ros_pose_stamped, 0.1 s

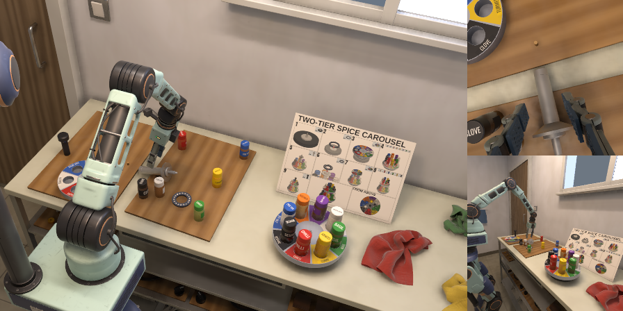R 563 93 103, 0 27 -96, 100 -2 0, 52. Base. Camera -556 -506 1302, 70 19 -68, 32 -94 6
pose: {position: {x: 0.5628, y: 0.0928, z: 0.1025}, orientation: {x: -0.709, y: -0.692, z: -0.098, w: 0.097}}
gripper: {position: 0.0525}
base: {forward: 0.0000, left: 0.0000, turn_left: 0.000}

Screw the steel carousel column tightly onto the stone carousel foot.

pose: {position: {x: 0.5629, y: 0.0925, z: 0.0987}, orientation: {x: -0.710, y: -0.690, z: -0.098, w: 0.097}}
base: {forward: -0.0002, left: -0.0002, turn_left: 0.000}
